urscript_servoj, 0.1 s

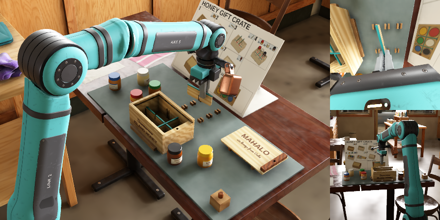R joints 11 12 97 0 71 87, 750 -139 99, -1 0 -100, 99 -14 -1, 3. Camera -256 -649 934, 65 43 -63, 56 -83 1
servoj([0.1983, 0.2097, 1.6920, -0.0003, 1.2424, 1.5135])
rq_move(249)

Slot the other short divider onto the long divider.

servoj([0.1851, 0.1711, 1.7037, -0.0013, 1.2701, 1.3175])
rq_move(255)
